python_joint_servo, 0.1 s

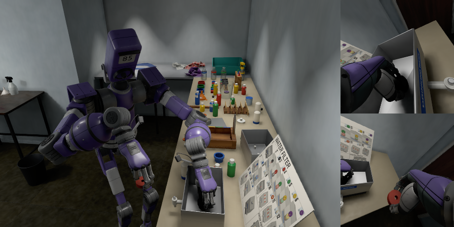R joints 104 40 -54 96 55 -93 44, 602 -178 288, 1 0 -100, 100 0 1, 40, tips 15 19 124, 24 74 125, 6 75 125, -10 44 55. L joints 86 22 -60 77 39 -69 34, 646 55 85, 0 0 -100, -97 25 0, 40, tips 15 -20 124, 24 -76 126, 6 -74 125, -10 -43 56. Torso joints 435. Base. Camera 1171 -439 818, -75 50 -43, 57 82 -4
right.servo_j([1.816, 0.697, -0.945, 1.682, 0.956, -1.628, 0.763])
right.gripper.move(0.040)
right.move_thumb(0.015, 0.019, 0.124)
right.move_index(0.024, 0.074, 0.125)
right.move_middle(0.006, 0.075, 0.125)
right.move_ring(-0.010, 0.044, 0.055)
left.servo_j([1.503, 0.376, -1.048, 1.352, 0.688, -1.198, 0.586])
left.gripper.move(0.040)
left.move_thumb(0.015, -0.020, 0.124)
left.move_index(0.024, -0.076, 0.126)
left.move_middle(0.006, -0.074, 0.125)
left.move_ring(-0.010, -0.043, 0.056)
torso.move(0.435)
base.move(0.000, 0.000, 0.000)

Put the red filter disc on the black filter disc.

right.gripper.move(0.026)
right.move_thumb(0.016, 0.035, 0.121)
right.move_index(0.023, 0.068, 0.124)
right.move_middle(0.006, 0.066, 0.122)
left.servo_j([1.496, 0.373, -1.050, 1.347, 0.682, -1.187, 0.587])
left.gripper.move(0.025)
left.move_thumb(0.016, -0.036, 0.121)
left.move_index(0.023, -0.067, 0.125)
left.move_middle(0.006, -0.066, 0.123)
